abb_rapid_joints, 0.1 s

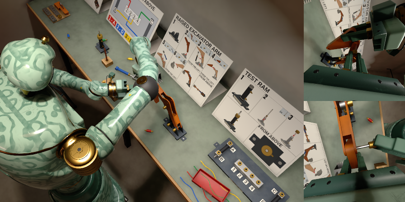R joints 98 -3 -111 57 132 -107 9, 532 -34 172, -3 -26 -96, -99 12 0, 17. L joints 35 23 -68 116 -14 -50 -28, 470 -54 202, 80 -59 -12, -3 -24 97, 12. Torso joints 377. Base. Camera -30 -628 1267, 38 39 -84, 71 -70 0
T_ROB_R: MoveAbsJ [98.5,-3.1,-111.2,56.5,132.2,-106.9,8.7], vmax, fine, tool0;
T_ROB_R: g_MoveTo 16.9;
T_ROB_L: MoveAbsJ [34.6,22.7,-67.6,115.5,-13.8,-50.2,-27.7], vmax, fine, tool0;
T_ROB_L: g_MoveTo 12.2;
Set_torso [376.9];
Set_base [0.0,0.0,0.0];

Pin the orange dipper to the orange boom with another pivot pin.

T_ROB_R: MoveAbsJ [98.5,-3.2,-111.2,56.4,132.2,-107.0,8.7], vmax, fine, tool0;
T_ROB_R: g_MoveTo 0.0;
T_ROB_L: MoveAbsJ [35.4,22.3,-67.4,114.3,-13.6,-49.4,-27.7], vmax, fine, tool0;
T_ROB_L: g_MoveTo 0.3;
Set_base [-0.1,-0.2,0.0];
